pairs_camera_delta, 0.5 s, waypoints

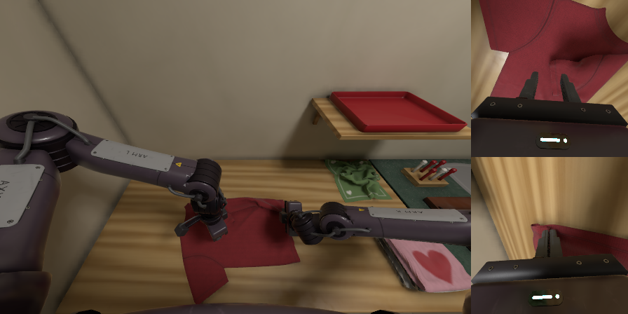R 203 224 646, 0 12 99, -1 99 -12, 2. L -70 252 541, 0 70 71, -51 -61 60, 40. Base. Head 0 45. Camera 644, 0 -70 -71

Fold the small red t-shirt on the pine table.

R: position x=+0 y=+2 z=-3 rotation rx=-8.4 ry=-0.4 rz=-0.1 grip=+24 | L: position x=+0 y=+0 z=+0 rotation rx=+0.1 ry=+0.1 rz=-0.1 | base forward=+0 left=+0 turn_left=+0.0
